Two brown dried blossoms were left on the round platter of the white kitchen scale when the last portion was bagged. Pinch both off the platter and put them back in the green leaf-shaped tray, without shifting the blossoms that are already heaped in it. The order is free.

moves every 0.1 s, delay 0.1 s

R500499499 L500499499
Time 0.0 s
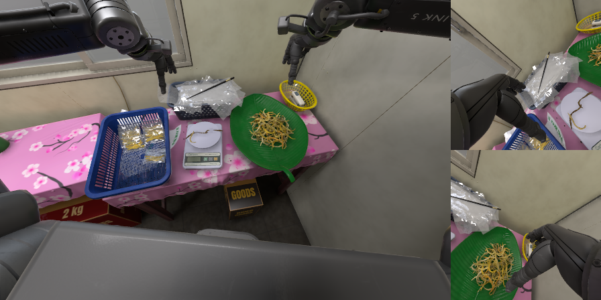C558 R541560350500600500510500600081t513490603i518589604m503590605r489590602l476588586e597513277 L456568352500600500491500400081t513510603i518411604m503410605r489410602l476412586e391523285

Rm500499500
Ri498500500m500484499r500491501l500498501
Ri496500500m500463488r500464495l502480506
Ri496500500m501453468r502446473l505455497
Ri497500500m502464463r502456456l506448473
Rm501484473l503467461
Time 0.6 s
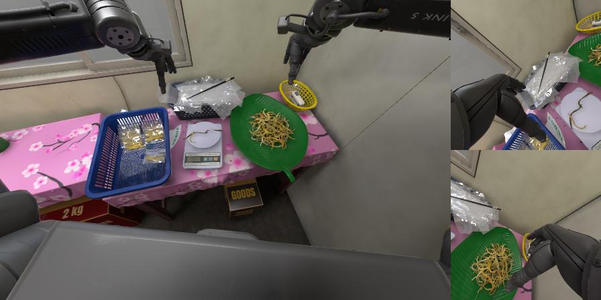C558 R541560350500600500510500600065t513490603i514589604m504545585r490543588l479554589e597513277 L456568352500600500491500400081t513510603i518411604m503410605r489410602l476412586e391523285

Rm501496488l502489470
Rm500499494l500500486
Rm500500496r500501495l501501495
R498501499t500506501i500495501m500500497r500501496
R495503499t500509500i500490498
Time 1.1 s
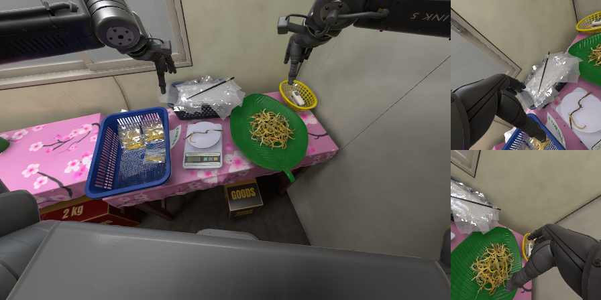C558 R541560350500600500510500600061t513490603i513589604m505537563r491533557l482533551e597513277 L456568352500600500491500400081t513510603i518411604m503410605r489410602l476412586e391523285

R488508499t500512495i500488494
R481512499t500513488i500487487
R472518499t500511488i500489489
R464524500t500511491i500490493
R456530500t501511496i501490498
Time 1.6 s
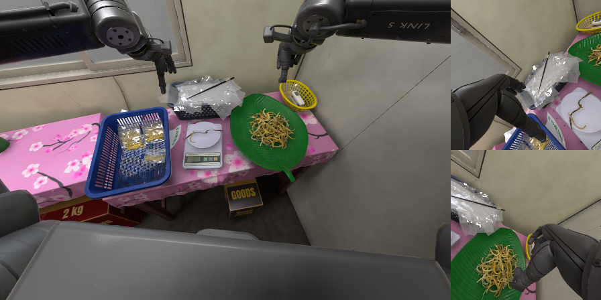C558 R534565350500600500510500600032t513508593i513568593m505537562r491534556l482533550e594513280 L456568352500600500491500400081t513510603i518411604m503410605r489410602l476412586e391523285

R451536501t501509498i501489499
R448540501t501511499i501492500
R448542502t501508500i501495500e455514529
R450544502i501497500
R451546502t500496500i501496499l500500499
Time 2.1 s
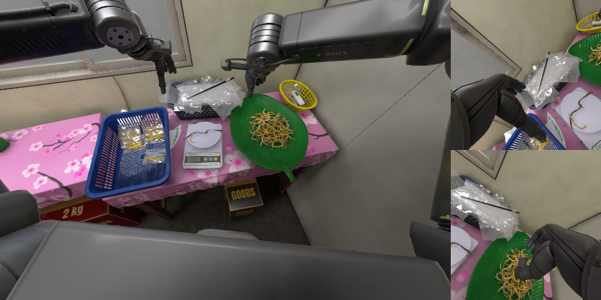C558 R514580351500600499510501600011t514523591i515556592m505537562r491534556l482533550e579517292 L456568352500600500491500400081t513510603i518411604m503410605r489410602l476412586e391523285

R454549502t500504497i502488495m500500498r500500498l500500498
R456551503501499501500t500500499i500499500m501500500r501500500l500499500
R461554504t500502500m500500501r500500501
R465556505t500500501m500500501r500500501l500500501
R471557505
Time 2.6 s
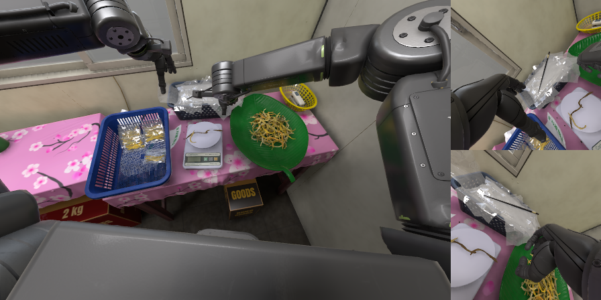C558 R496601353500600499509501600008t514524590i515553591m505537562r492534556l482532550e561527301 L456568352500600500491500400081t513510603i518411604m503410605r489410602l476412586e391523285

R477555506e472548509
R485550505e480546506
R492543505e489544504
R497533504e494535501
R500524503e498528500
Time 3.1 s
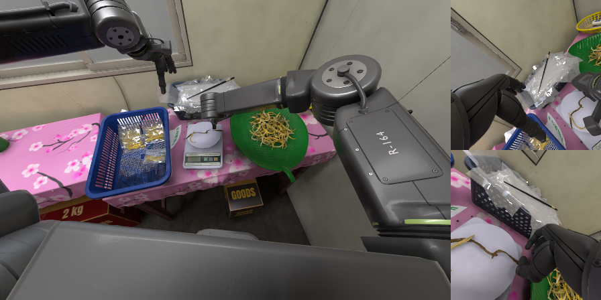C558 R488622355500600500509500600008t514525590i515554591m505537562r492534556l482533550e550545304 L456568352500600500491500400081t513510603i518411604m503410605r489410602l476412586e391523285

R501514501e499520500
hold
hold
hold
hold
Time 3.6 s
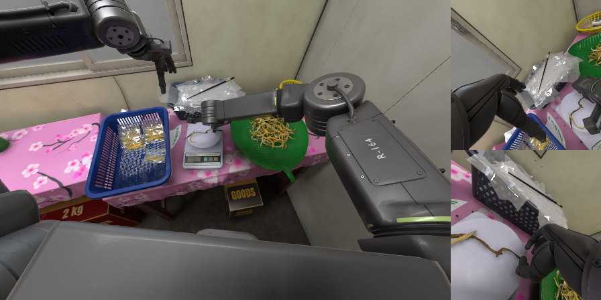C558 R487627356500600500509500600008t514525590i515554591m505537562r492534556l482533550e550552305 L456568352500600500491500400081t513510603i518411604m503410605r489410602l476412586e391523285

hold
hold
R502499499
R502498499
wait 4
R502501499
R503503499500501500500
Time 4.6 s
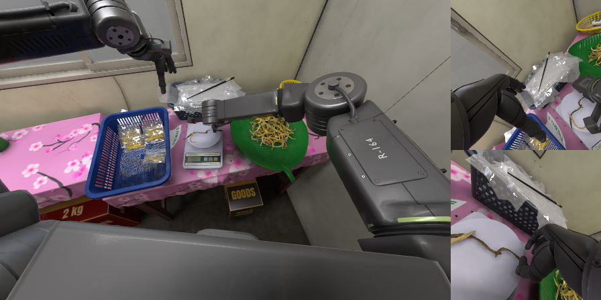C558 R488627356500600500509500600008t514525590i515554591m505537562r492534556l482533550e550552305 L456568352500600500491500400081t513510603i518411604m503410605r489410602l476412586e391523285

R503505499
R504506499500502500500
R503506499500502499500
R503506499
R502506498
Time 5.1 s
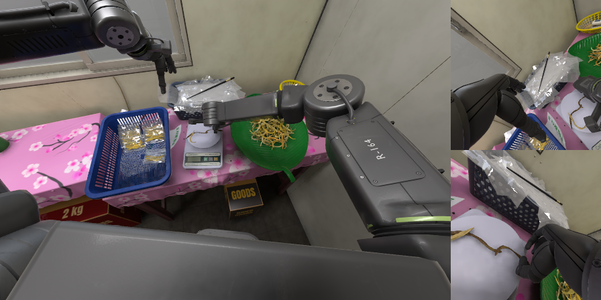C558 R489629356500600500511500599008t514525590i515554591m505537562r492534556l482533550e550553305 L456568352500600500491500400081t513510603i518411604m503410605r489410602l476412586e391523285

R502507498
R501507499e500510499
R501507499e500511499
R501507499e500512499
R501507499e499510499
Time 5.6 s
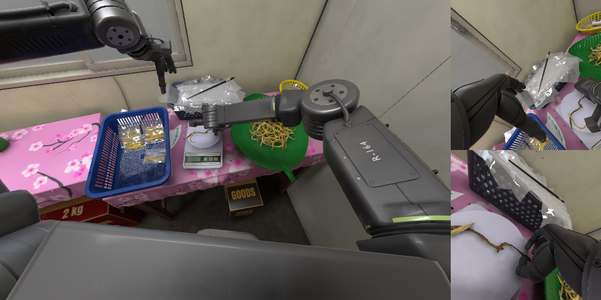C558 R489632356501600500511500599008t514525590i515554591m505537562r492534556l482533550e550556304 L456568352500600500491500400081t513510603i518411604m503410605r489410602l476412586e391523285

R501507499e499510499
R501507499i499501501e498509499
R501499499e500501500
Rt500499501e500498500
hold
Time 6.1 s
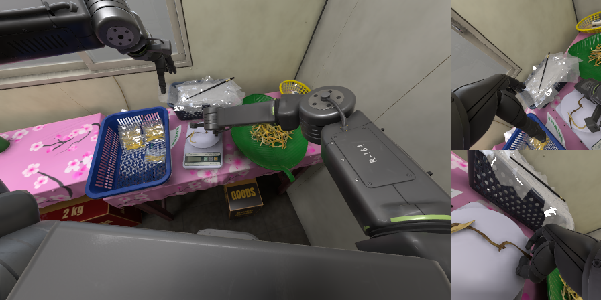C557 R489634357501600500511500599007t514525590i515553590m505537562r492534556l482533550e550559305 L456568352500600500491500400081t513510603i518411604m503410605r489410602l476412586e391523285

Ri499502502
hold
hold
Rt500505500i500496501
hold
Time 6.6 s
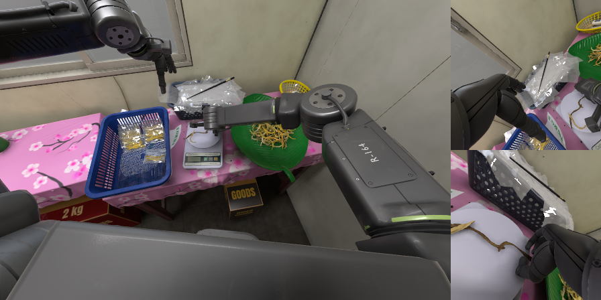C558 R489633356501600500511500599008t514524590i515554592m505537562r492534556l482533550e550558304 L456568352500600500491500400081t513510603i518411604m503410605r489410602l476412586e391523285

Ri500495500
Ri500495500
R500500498i500495500
Rt500502500i500495500
Rt500503500i500496500
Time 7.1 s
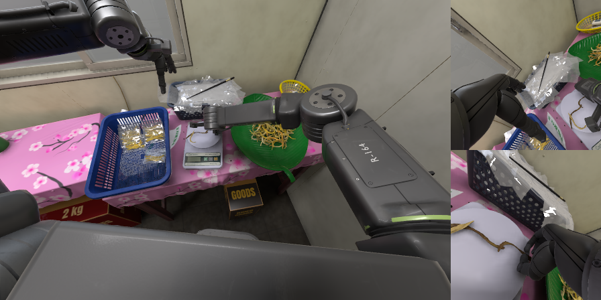C558 R489633356501600500511500599000t514529590i515547591m505537562r492534556l482533550e550558304 L456568352500600500491500400081t513510603i518411604m503410605r489410602l476412586e391523285

Rt500504500i500497500
R501500499t500504500i500498500
Rt500500499i500499500
Rt501501499i501498499m500500499r500500499l500500499
Rt501501498m500500497r500500498l500500498
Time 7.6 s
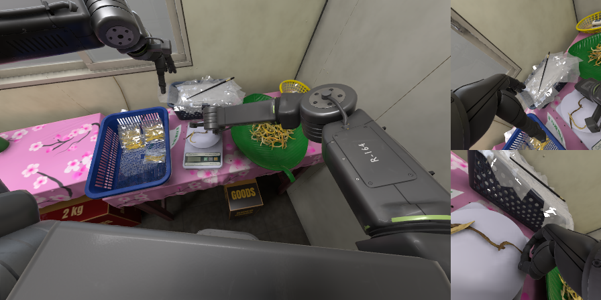C558 R489633356501600500511500599000t514532591i516544592m505537562r492534556l482533550e550558304 L456568352500600500491500400081t513510603i518411604m503410605r489410602l476412586e391523285

Rt500503499i500497499r500500497
Rm500500497l501500498
R501499499i500498499r500500498l501501498
R501497499r500501498
R501494499
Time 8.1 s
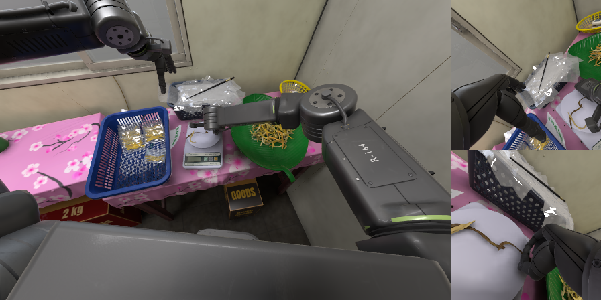C558 R489633356501600500511500599000t514532591i516543591m505537558r492534553l482533547e550558304 L456568352500600500491500400081t513510603i518411604m503410605r489410602l476412586e391523285

R501490499
R501487499
R501485499
R500484499
R500487499
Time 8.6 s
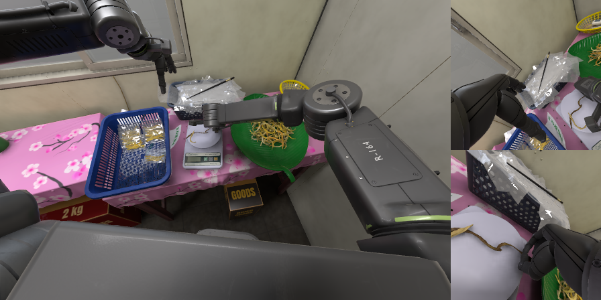C558 R489630356501600500511500599000t514532591i516543592m505537558r492534551l482534547e551555304 L456568352500600500491500400081t513510603i518411604m503410605r489410602l476412586e391523285

hold
hold
hold
hold
R505492497500499501500
R510486495500497501500
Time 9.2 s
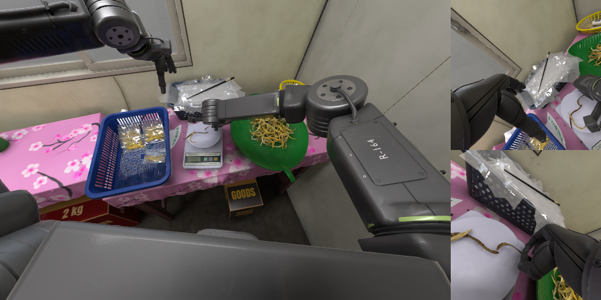C558 R489626356501600500511500599000t514532591i516543592m505537558r492534551l482534547e551553305 L456568352500600500491500400081t513510603i518411604m503410605r489410602l476412586e391523285

R519479491500495501500
R527476488500493500500
R537476483500492500500
R545477479500490500500
R552481475500489500500
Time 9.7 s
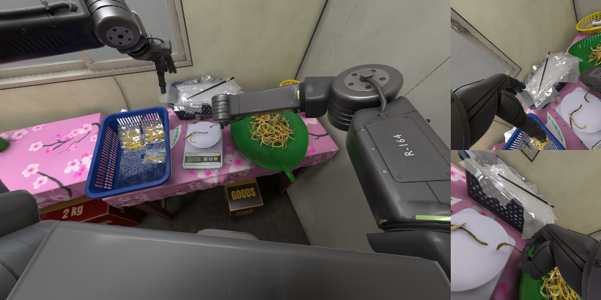C558 R497619353500600500504500600000t514532591i516543592m505537558r492534551l482534547e562547304 L456568352500600500491500400081t513510603i518411604m503410605r489410602l476412586e391523285

R557487472500488500500
R560494471500488500500
R561501471499487500500
R560511472499487500500
R557520473499487500500
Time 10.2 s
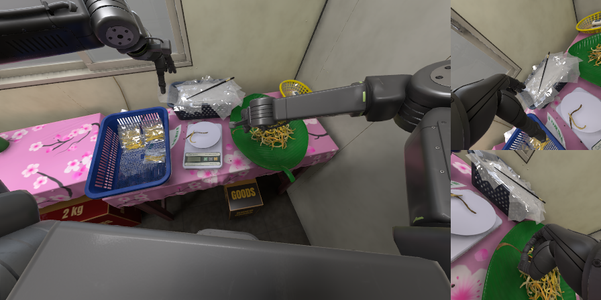C558 R519614342499600501488499599000t514532591i516543592m505537558r492534551l482534547e588541295 L456568352500600500491500400081t513510603i518411604m503410605r489410602l476412586e391523285

R551532475499488499500
R543540479499488499500
R532544484500489500500e524529477 Le501500501
R522543489500491500500e517534482
R514539492500492500500e510534487
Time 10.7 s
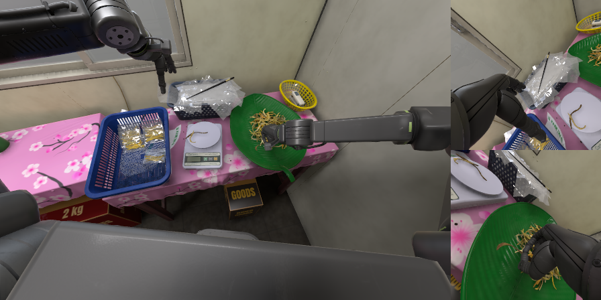C558 R538627333500600500471500596000t514532591i516543592m505537558r492534551l482534547e606547282 L456568352500600500491500400081t513510603i518411604m503410605r489410602l476412586e390523285

R508533495500494500500e504526493
R504524497500495500500e500519497
R502517498e498512500
R500509499
hold
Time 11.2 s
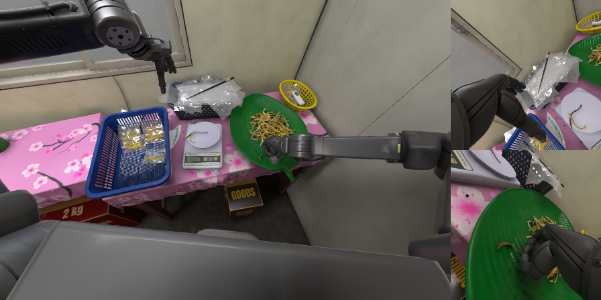C558 R542640331500600500462500593000t514532591i516543592m505537558r492534551l482534547e608558278 L456568352500600500491500400081t513510603i518411604m503410605r489410602l476412586e391523285

hold
hold
hold
hold
hold
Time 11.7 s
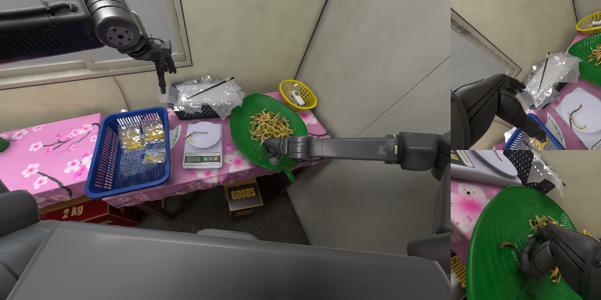C558 R542641331499600500462500592000t514532591i516543592m505537558r492534551l482534547e608559278 L456568352500600500491500400081t513510603i518411604m503410605r489410602l476412586e391523285

R499499499
hold
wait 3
Rt500501499i500499499
Rt500500499i500499500
Rt500499500i500501500
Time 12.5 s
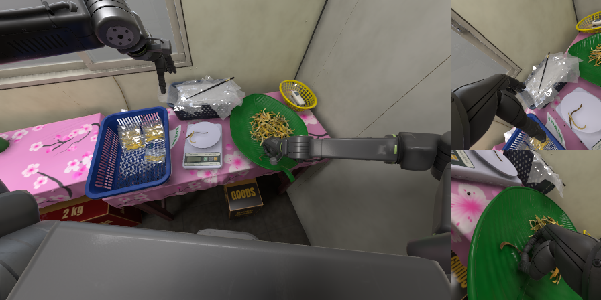C558 R542641331499600500462500592000t514532591i516543592m505537558r492534551l482534547e608559278 L456568352500600500491500400081t513510603i518411604m503410605r489410602l476412586e391523285

Rt500498500i500502500
Rt500497500i500503500
Rt500493500i499509500m500500502r500500502l500500501
Ri498509500r500499502
Ri499507500m500500503r500499502
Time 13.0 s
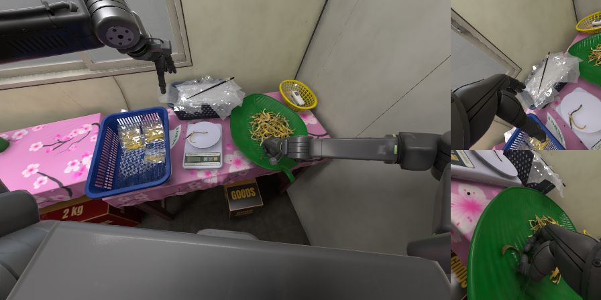C558 R542641331499600500462500593003t514527590i516549592m505537559r492534552l482534547e608559278 L456568352500600500491500400081t513510603i518411604m503410605r489410602l476412586e391523285

Rt500499500r500500502l500500501
Rm500500502r500500502l500500501
R500499500l500500501
R500498500
R500497500l500499501
R500495499
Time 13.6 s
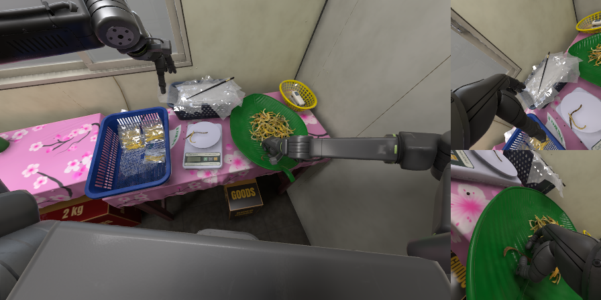C558 R542641332499600500462500593008t514525590i515554592m505537562r492534555l482534549e608558278 L456568352500600500491500400081t513510603i518411604m503410605r489410602l476412586e391523285

R499490499
R499483499500501501500l500500501
R495473500500502501500
R489464502500504502500
R478457505500505502500
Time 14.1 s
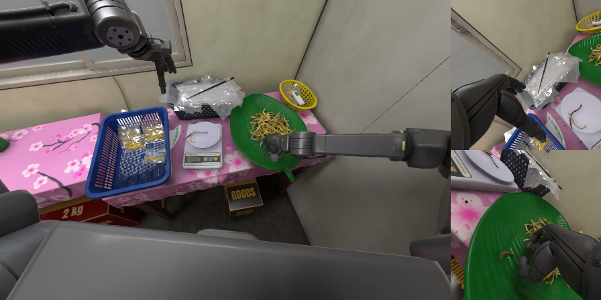C558 R541635332499600500463500593008t514525590i515554592m505537562r492534555l482533550e609556278 L456568352500600500491500400081t513510603i518411604m503410605r489410602l476412586e391523285

R466456507499506503500
R455459510499506503500
R447465512499506503500e466486533
R442472514499507503500e456490536
R439479514499507504500e453494535
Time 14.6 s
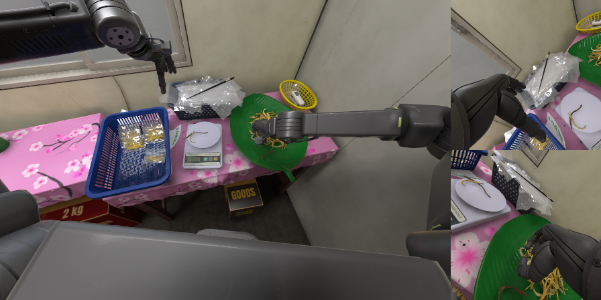C558 R525618336495600499471499596008t514525590i515554592m505537562r492534555l482533550e602549285 L456568352500600500491500400081t513510603i518411604m503410605r489410602l476412586e391523285

R437485515500507504500e447500534
R436490515500507504500
R435495516500507504500
R435501516500507504500
R436506516500507504500
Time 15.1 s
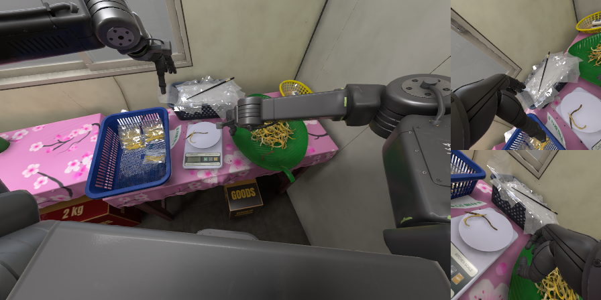C558 R499614343490599498481500598008t514525590i515554592m505537562r492534555l482533550e581549298 L456569352500600500491500400081t513510603i518411604m503410605r489410602l476412586e391523285

R437511517500507503500
R440517517500506503500
R445523517500506504500
R454527515501506504500e450534498
R466530512501505503500e460539494
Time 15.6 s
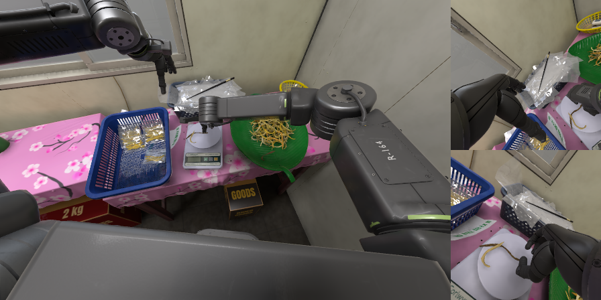C558 R474620350486599498490501600008t514525590i515554592m505537562r492534555l482533550e555556304 L456569352500600500491500400081t513510603i518411604m503410605r489410602l476412586e391523285

R479528509501504502500e473537492
R490523506501503502500e484530493
R497516503e491521495
hold
R501503500
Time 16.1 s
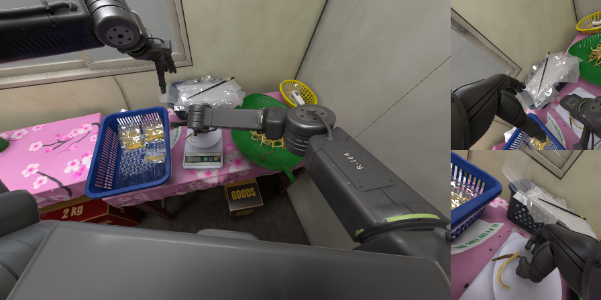C558 R466629353483599499495500600008t514525590i515554592m505537562r492534555l482533550e544568302 L456568352500600500491500400081t513510603i518411604m503410605r489410602l476412586e391523285

R501501499500500500500
hold
hold
R502502500
R502506500500499500500e500509497
R502509500e501514495
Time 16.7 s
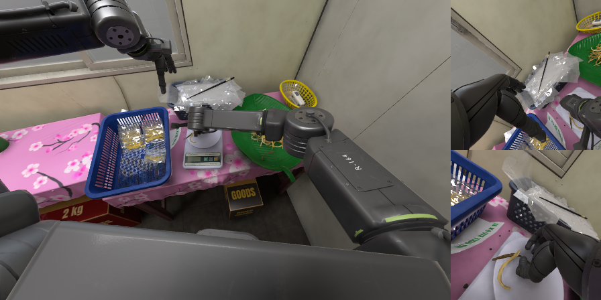C558 R467630353483599499495500600008t514525590i515554592m505537562r492534555l482533550e544569302 L456568352500600500491500400081t513510603i518411604m503410605r489410602l476412586e391523285

R501509499e499515495
R501507499
hold
hold
hold
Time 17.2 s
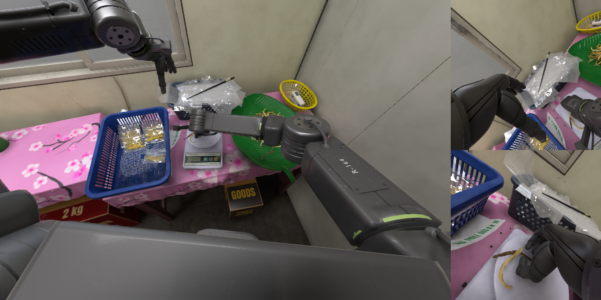C558 R467633354483599499494500600008t514525590i515554591m505537562r492534555l482533550e544573300 L456568352500600500491500400081t513510603i518411604m503410605r489410602l476412586e391523285

Rt500504500i500495500
hold
hold
Ri500495500
hold
Rt500502500i500495500
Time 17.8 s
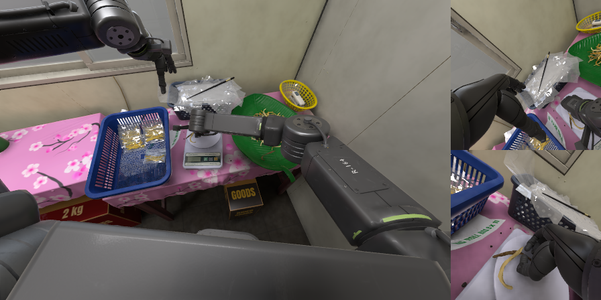C558 R467633354483599499494500600002t514529590i515549591m505537562r492534555l482533550e544573300 L456568352500600500491500400081t513510603i518411604m503410605r489410602l476412586e391523285

Rt500503500i500496500
Ri500496500
Rt500503501
Rt500501501i500500501
Rt501501499i501498499m500500499l501500499
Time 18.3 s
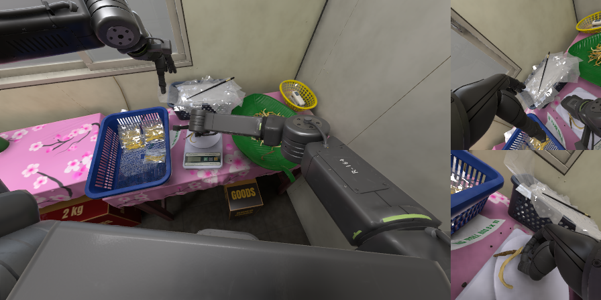C558 R467633354483599499494500600000t514531590i516543592m505537562r492534555l482533550e544573300 L456568352500600500491500400081t513510603i518411604m503410605r489410602l476412586e391523285

Rm500500498r500500498l500500498
Rt501502499i501497498m500500497
Rr500500497l500500498
Ri500498499m500500498l500500498
hold
hold
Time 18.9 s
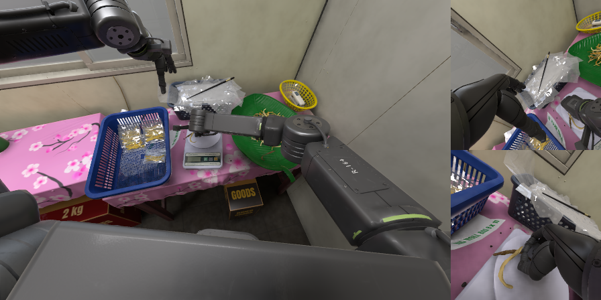C558 R467633354483599499494500600000t515531590i517543591m505537559r492534552l482533547e544573300 L456568352500600500491500400081t513510603i518411604m503410605r489410602l476412586e391523285

R501497499m500500499r500501499
R501494499
R501490499
R501488500
R501488502
R501488504
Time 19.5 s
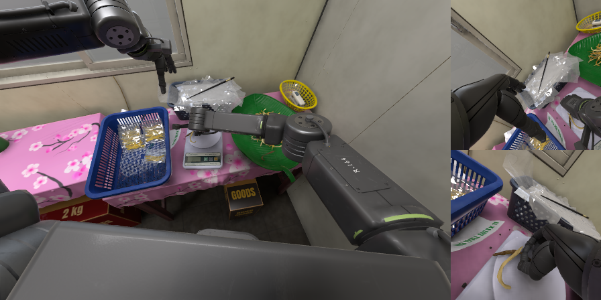C558 R467631354483599499494500600000t515531590i516543591m506537558r492535551l482533547e544572301 L456568352500600500491500400081t513510603i518411604m503410605r489410602l476412586e391523285

R501489506
R501489508
R501489509
R501489509
R501487507
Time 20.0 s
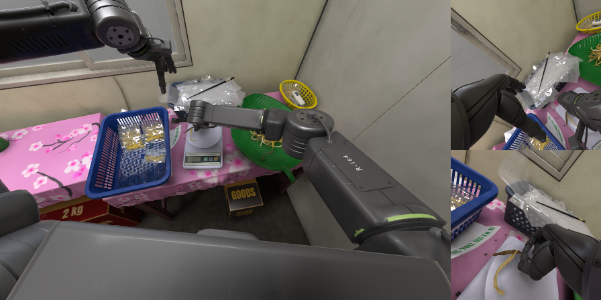C558 R467627357483599499494500600000t515531590i516543591m506537558r492535551l482533547e544570301 L456568352500600500491500400081t513510603i518411604m503410605r489410602l476412586e391523285

R501486505
R501489503
hold
hold
hold
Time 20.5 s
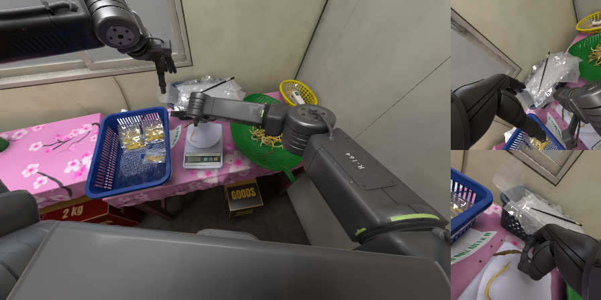C558 R467622359483599499494500600000t515531590i516543591m506537558r492535551l482533547e543567302 L456568352500600500491500400081t513510603i518411604m503410605r489410602l476412586e391523285

hold
hold
hold
R502499498
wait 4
R507493497500499501500
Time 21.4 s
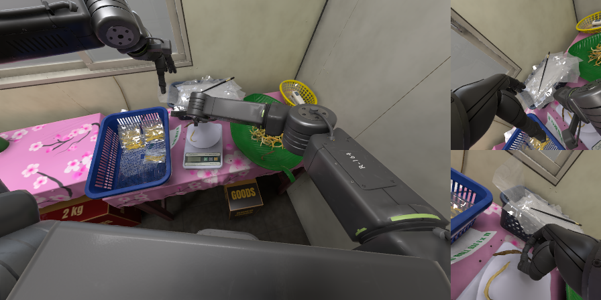C558 R467622359483599499494500600000t515531590i516543591m506537558r492535551l482533547e544567302 L456568352500600500491500400081t513510603i518411604m503410605r489410602l476412586e391523285

R515487494500498501500
R527482490500496500500
R536481486500495500500
R547482482500494500500
R556485478499493500500
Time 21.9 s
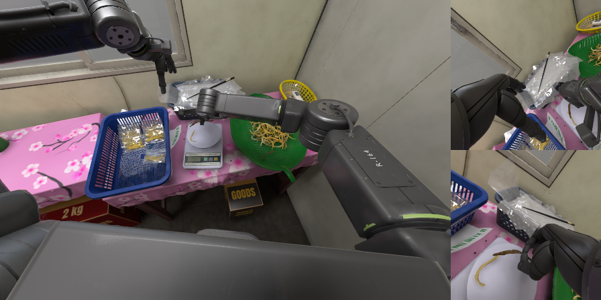C558 R475617356483598499490499600000t515531590i516543591m506537558r492535551l482533547e553565303 L456568352500600500491500400081t513510603i518411604m503410605r489410602l476412586e391523285

R563488475499493500500
R566492474499492500500
R568497473499492500500
R568503473499491500500
R568510473499491500500
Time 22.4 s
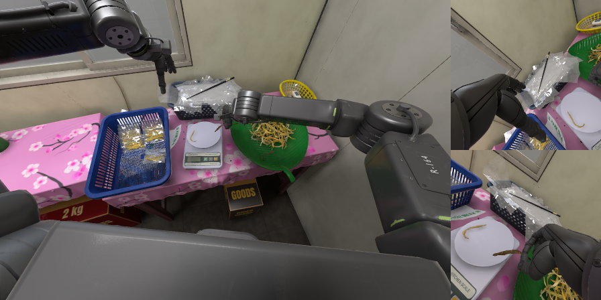C558 R500613346482598497480499598000t515531590i516543591m506537558r492535551l482533547e580561297 L456568352500600500491500400081t513510603i518411604m503410605r489410602l476412586e391523285

R566517474499492500500
R562527476499492500500
R556536478499492499500
R545542482500492499500
R534545486500493499500
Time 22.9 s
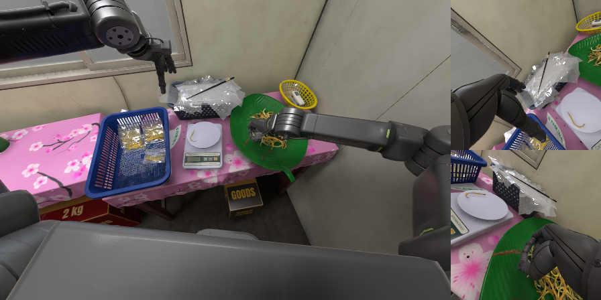C558 R525623337483598494469500595000t515531590i516543591m506537558r492535551l482533547e603562282 L456568352500600500491500400081t513510603i518411604m503410605r489410602l476412586e390523285

R521542491500494500500
R512537494
R506528497500497500500
R502520498500498500500
R501511499
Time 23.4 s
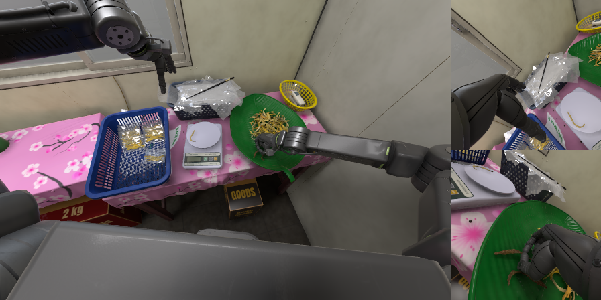C558 R533638334484598493462500593000t515531590i516543591m506537558r492535551l482533547e608568275 L456568352500600500491500400081t513510603i518411604m503410605r489410602l476412586e391523285

hold
hold
hold
hold
hold
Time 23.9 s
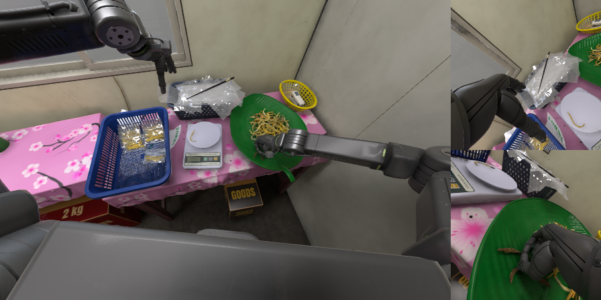C558 R533641334484598493461500592000t515532590i516543591m506537558r492535551l482533547e607570275 L456568352500600500491500400081t513510603i518411604m503410605r489410602l476412586e391523285

hold
hold
R499499500
hold
hold
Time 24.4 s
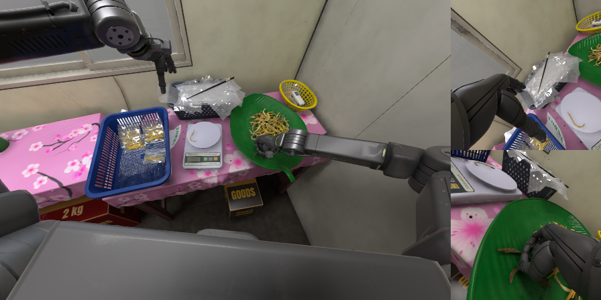C558 R533641334484598493461500592000t515532590i516543591m506537558r492535551l482533547e607569276 L456568352500600500491500400081t513510603i518411604m503410605r489410602l476412586e391523285

hold
hold
Ri500499500
Rt499500500i500499500
Rt500499500i500501500
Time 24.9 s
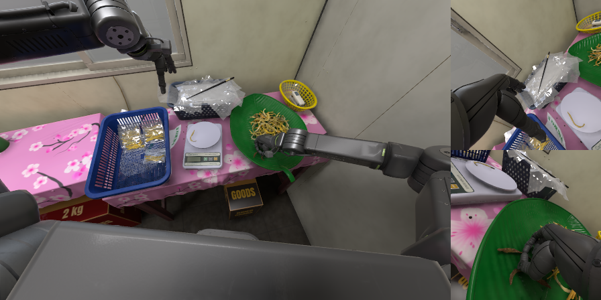C558 R533640334484598493461500592000t515532590i516543592m506537558r492535551l482533547e607570276 L456568352500600500491500400081t513510603i518411604m503410605r489410602l476412586e391523285

Rt500498500i500502500
Rt500497500i500503500
Rt500492501i499510500m500500502r500500502l500500501
Rt500494500m500500503r500499502
Rt500497500i498507500m500500504r500499503
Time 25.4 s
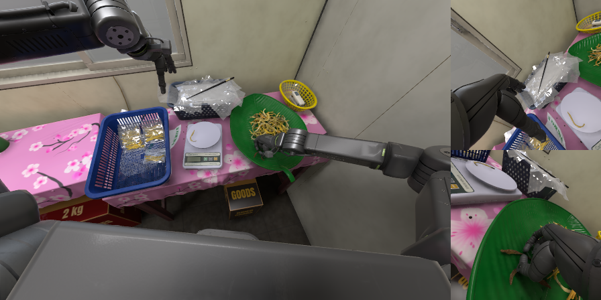C558 R533640334484598493461500592004t515526591i516549592m506537559r492534552l482533547e607570276 L456568352500600500491500400081t513510603i518411604m503410605r489410602l476412586e391523285

Ri499503500l500500501
Rr500500502l501500502
R500499499
R500498499l500500501
R500497499l500500501
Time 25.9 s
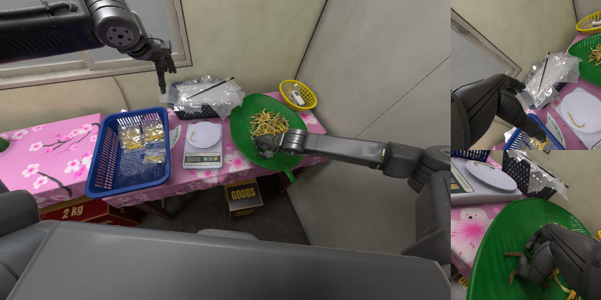C558 R533640334484598493461500592008t514525590i515554592m506537562r492534555l482533549e607570276 L456568352500600500491500400081t513510603i518411604m503410605r489410602l476412586e391523285

R500495499
R500490499
R500483499
R500472499
R500461499
